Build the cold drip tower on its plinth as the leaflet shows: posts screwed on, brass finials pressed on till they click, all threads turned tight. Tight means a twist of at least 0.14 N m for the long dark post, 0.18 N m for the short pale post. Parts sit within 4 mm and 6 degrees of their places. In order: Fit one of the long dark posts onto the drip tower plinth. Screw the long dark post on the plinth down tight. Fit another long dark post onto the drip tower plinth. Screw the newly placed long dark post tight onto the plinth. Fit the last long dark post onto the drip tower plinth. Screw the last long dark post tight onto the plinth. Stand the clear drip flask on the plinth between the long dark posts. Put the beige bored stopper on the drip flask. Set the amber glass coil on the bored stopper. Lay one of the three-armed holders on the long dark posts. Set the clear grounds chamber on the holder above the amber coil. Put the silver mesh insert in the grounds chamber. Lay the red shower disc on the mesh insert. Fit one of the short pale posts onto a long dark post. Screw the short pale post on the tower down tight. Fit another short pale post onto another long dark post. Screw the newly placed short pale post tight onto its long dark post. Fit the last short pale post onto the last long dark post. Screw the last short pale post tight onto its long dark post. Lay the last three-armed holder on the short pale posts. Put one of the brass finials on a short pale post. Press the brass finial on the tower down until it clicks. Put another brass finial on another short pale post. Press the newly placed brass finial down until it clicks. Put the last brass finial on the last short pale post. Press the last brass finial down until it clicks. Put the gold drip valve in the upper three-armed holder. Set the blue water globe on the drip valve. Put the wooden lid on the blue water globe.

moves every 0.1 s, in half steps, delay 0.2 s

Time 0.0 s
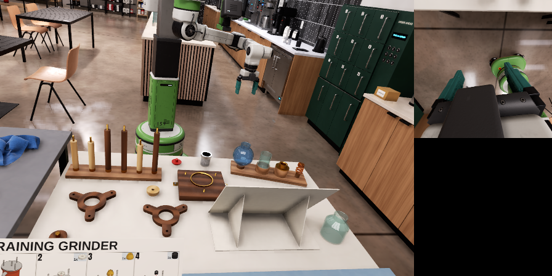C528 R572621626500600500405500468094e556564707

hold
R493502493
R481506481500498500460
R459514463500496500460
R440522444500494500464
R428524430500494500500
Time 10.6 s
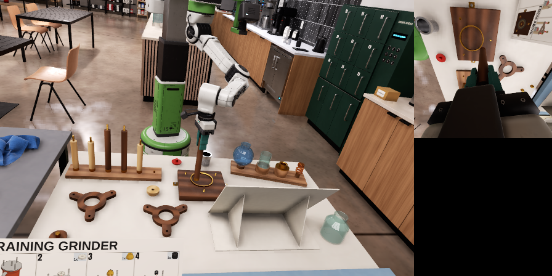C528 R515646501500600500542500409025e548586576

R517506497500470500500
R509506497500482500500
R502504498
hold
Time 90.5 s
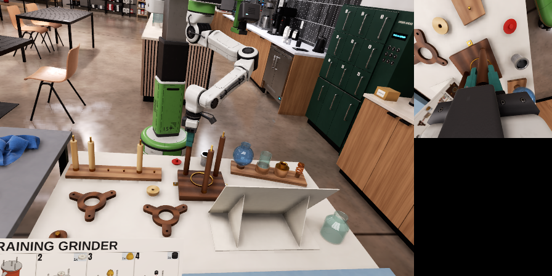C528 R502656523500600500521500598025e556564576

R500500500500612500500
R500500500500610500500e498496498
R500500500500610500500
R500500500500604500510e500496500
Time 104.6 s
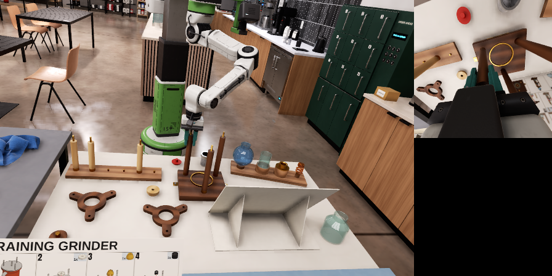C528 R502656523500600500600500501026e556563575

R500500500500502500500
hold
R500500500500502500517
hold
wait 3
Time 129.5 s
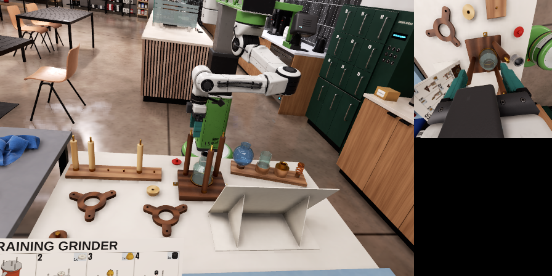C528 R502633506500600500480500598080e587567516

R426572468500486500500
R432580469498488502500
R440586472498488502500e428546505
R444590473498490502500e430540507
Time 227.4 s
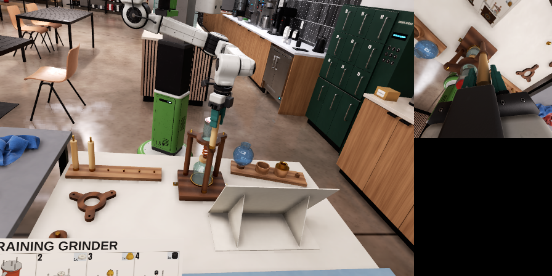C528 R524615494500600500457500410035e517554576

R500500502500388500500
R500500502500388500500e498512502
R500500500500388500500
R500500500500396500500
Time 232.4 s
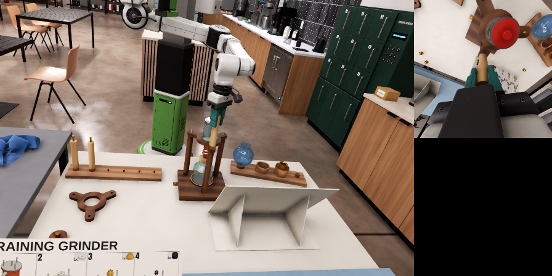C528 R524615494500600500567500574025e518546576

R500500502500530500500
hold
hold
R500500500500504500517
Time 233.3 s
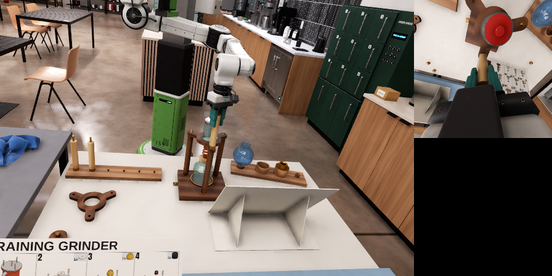C528 R524615494500600500579500561025e518546576

hold
hold
hold
R500484502
R498466502
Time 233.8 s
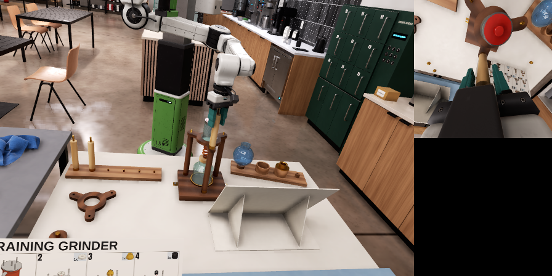C528 R524615494500600500580500560042e518546576

R491442505500498500500e503462509
R482426513500494500508e503452517
R457434527500488500500e503460531
R430456541500484500500e502474539
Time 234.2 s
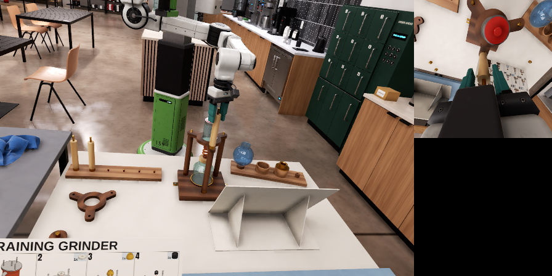C528 R523608494500600500579500561042e519542577

R413476547500480500500
R405494549500476500500
R401510547502476502500
R402516543502476502500e499506516
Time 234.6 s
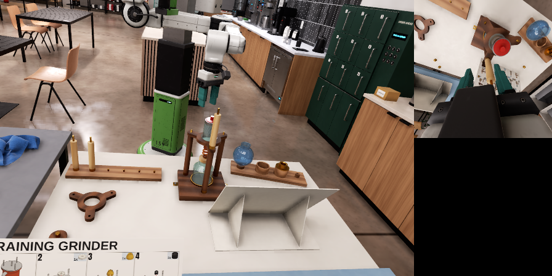C528 R510598502501600499572500569050e519535585

R401524539500476502500
R401528535500476500500
R400530528502476500500
R400534526502476502500
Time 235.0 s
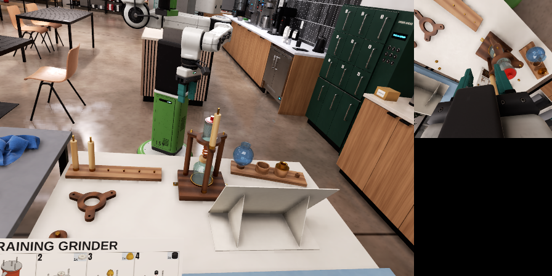C528 R490601512501600499558500581050e519537589

R401538522500476502500
R402540519500476502500
R400540514500476500500
R401542510500476500500
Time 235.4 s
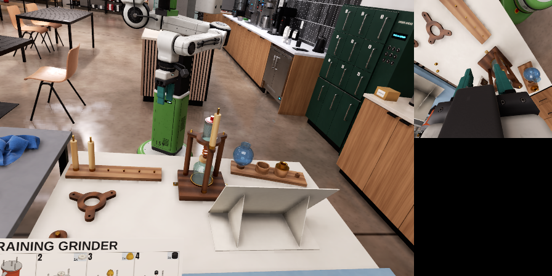C528 R468608518500600500543500590050e519544583

R402544506500478500500
R402546504502478500500
R403546500500476502500
R405548497500476502500
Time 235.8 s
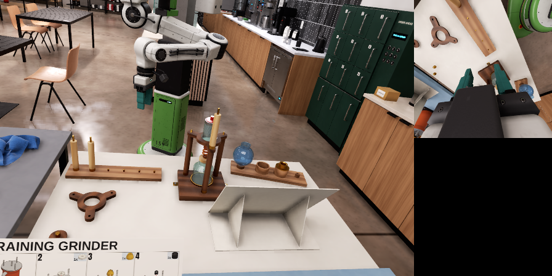C528 R447617520501600499527500596050e515556567

R406550493500478500500
R406550491500480500500
R407552487500480500500
R409554485500480500500
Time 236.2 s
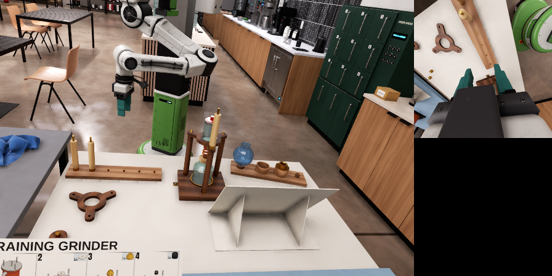C528 R427628519500600500510500600050e504571548

R413558484500480500500
R420558483500482500500
R434554483498484502500
R450548486498488502500
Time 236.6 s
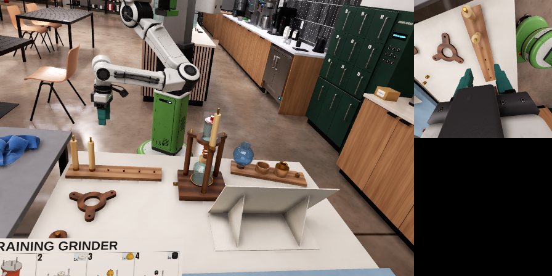C528 R407640517501600501495500600050e487586535

R471536491
R486524496500498500500
R496510499
hold
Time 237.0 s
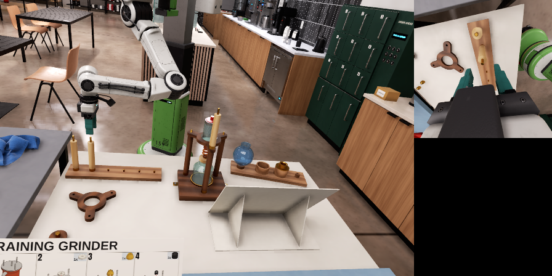C528 R396651514500600500486500599050e477594532

hold
R500500500
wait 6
R500510500
R500524500
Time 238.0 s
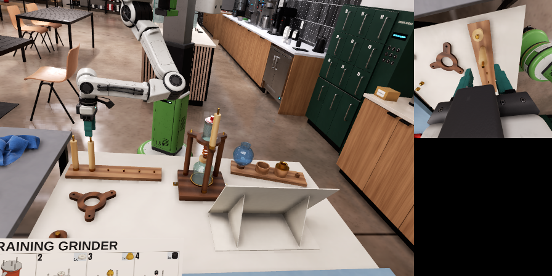C528 R395652514500600500486500599050e476594532

R500540500
R500552500
R500558500
R500558500500500502500
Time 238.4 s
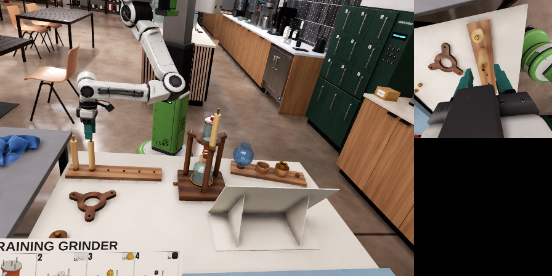C528 R395657514500600500486500599050e476596533

R500554502
R500548502
R498536500
R500522500
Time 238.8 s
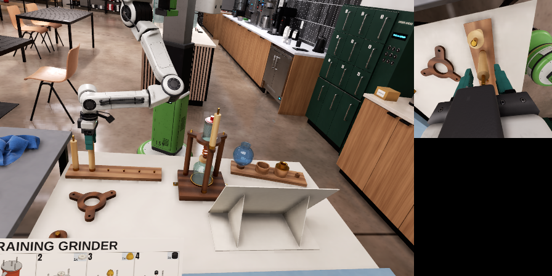C528 R395670514500600500486500599050e475599536

R500510500
hold
hold
R500498500498500500460
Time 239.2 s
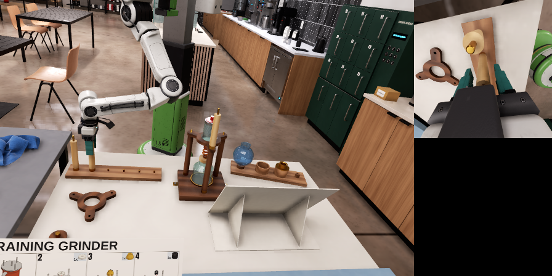C528 R395675514500600500486500599050e474600537

R500498500498500500460
R502500500500500500460
R502500500500500500460
R500500500500500500462
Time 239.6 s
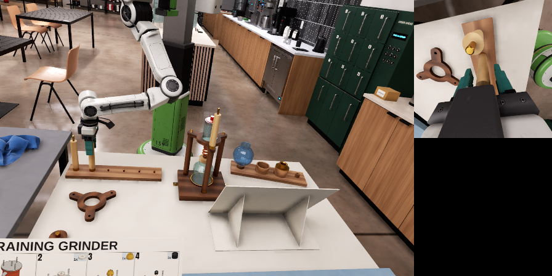C528 R395675514500600499486501599048e474600537

hold
hold
hold
hold
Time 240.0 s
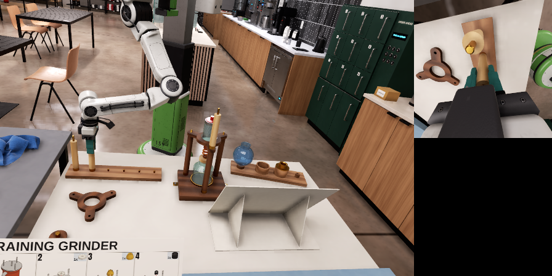C528 R395675514500600500486500599025e474600537

hold
R500484500
R500466500500498500500
R504444501500496500500
R512430502500490500500
R532418505500472500500
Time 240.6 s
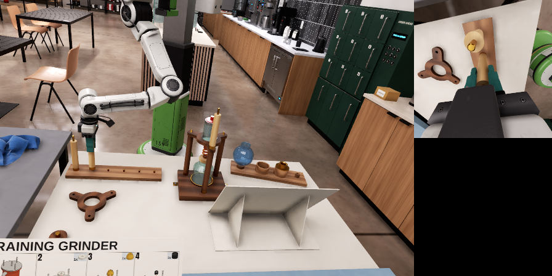C528 R395672514500600500485500599025e474599537

R552414506500452500500
R567416509500440500500e547490558
R575420510502434500500e549488563
R579424511502430500500e557466546
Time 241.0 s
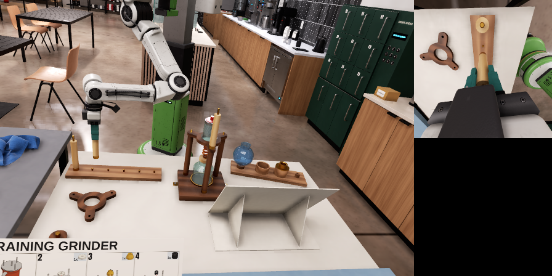C528 R402655514500600499466501594025e481596540

R583428511502428498500e569436527
R585428512500424498500e572422528
R585430512500422500500e568424541
R586434510500422500500e562434555
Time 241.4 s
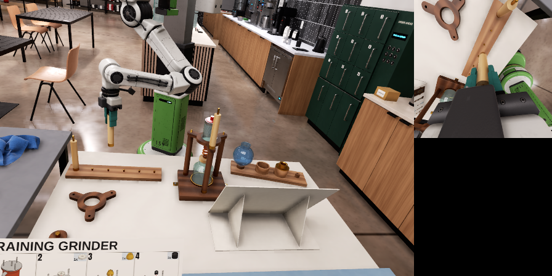C528 R419639516500600500424500565025e494588550

R589436510502422500500e557428562
R591438513502420500500e549438575
R591438513500418500500e544430578
R591440513500418500500e533440582
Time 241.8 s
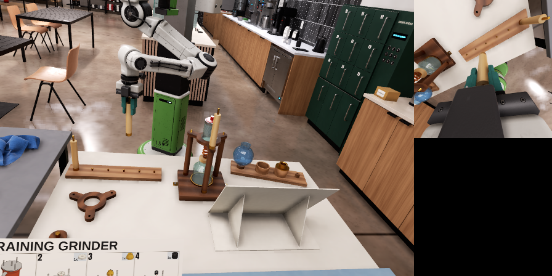C528 R437624519500600500401500513025e508573561

R593442511500418500500e520458586
R595446511500416500500e517446584
R595446511500414500500e514438577
R597448514500414500500e504452574
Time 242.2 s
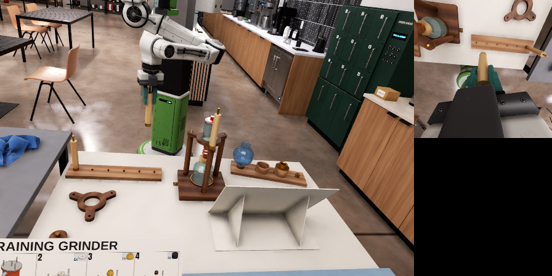C528 R457611521500600500412500453025e515561580

R597452514500414500500e497472568
R599454514500412498500e495474558
R599458512500410500500e497446554
R601460514500410500500e496440548
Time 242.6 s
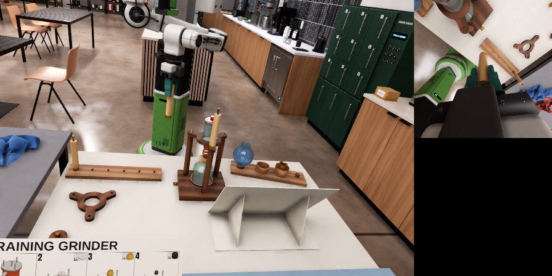C528 R478600524500600500458500409025e517551596

R603464515500408500500e493462541
R603472513500408500500e493482531
R603480513500408498500e495490521
R603492515500408498500e495496517
